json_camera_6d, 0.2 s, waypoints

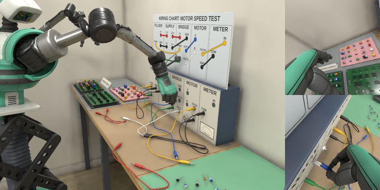R 136 33 1163, 6 74 67, 42 58 -69, 0, tips 16 36 124, 16 57 126, 7 45 63, -10 43 56, -22 42 51. L -318 -308 1467, 1 95 31, -70 23 -67, 96, tips 15 12 123, 21 -106 124, 4 -106 125, -13 -107 122, -28 -104 102. Base. Camera 510, -1 -95 -31
{"right": {"position": [0.136, 0.033, 1.163], "rotation": [0.903, -0.328, 0.278, 0.425, 0.584, -0.692], "gripper": 0.000, "thumb": [0.016, 0.036, 0.124], "index": [0.016, 0.057, 0.126], "middle": [0.007, 0.045, 0.063], "ring": [-0.010, 0.043, 0.056], "little": [-0.022, 0.042, 0.051]}, "left": {"position": [-0.318, -0.308, 1.467], "rotation": [0.710, 0.207, -0.673, -0.704, 0.229, -0.672], "gripper": 0.096, "thumb": [0.015, 0.012, 0.123], "index": [0.021, -0.106, 0.124], "middle": [0.004, -0.106, 0.125], "ring": [-0.013, -0.107, 0.122], "little": [-0.028, -0.104, 0.102]}, "base": [0.000, 0.000, 0.000]}

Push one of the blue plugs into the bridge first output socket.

{"right": {"position": [0.142, 0.032, 1.165], "rotation": [0.903, -0.331, 0.276, 0.425, 0.584, -0.691], "gripper": 0.000, "thumb": [0.017, 0.047, 0.121], "index": [0.017, 0.047, 0.123], "middle": [0.007, 0.045, 0.063], "ring": [-0.010, 0.043, 0.056], "little": [-0.021, 0.042, 0.052]}, "left": {"position": [-0.319, -0.308, 1.466], "rotation": [0.710, 0.207, -0.673, -0.704, 0.229, -0.672], "gripper": 0.096, "thumb": [0.015, 0.012, 0.123], "index": [0.021, -0.106, 0.124], "middle": [0.004, -0.106, 0.125], "ring": [-0.013, -0.107, 0.122], "little": [-0.028, -0.104, 0.102]}, "base": [0.000, 0.000, 0.000]}
